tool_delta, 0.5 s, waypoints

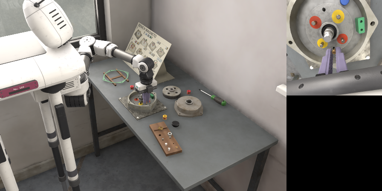R 12 1011 1397, 0 100 0, 86 0 51, 9. Base. Camera 1065, 0 57 82, 100 0 0

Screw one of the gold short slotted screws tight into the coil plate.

R501500501499501477491
